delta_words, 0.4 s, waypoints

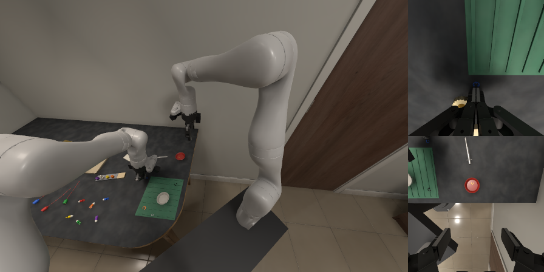R -70 497 529, 0 100 0, 11 0 99, 85. L -335 683 381, -19 98 2, -10 0 -99, 0. Camera 709, 0 70 71, 100 0 0

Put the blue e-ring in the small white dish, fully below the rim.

R right 0 L right 17 near 2 tipaway 0
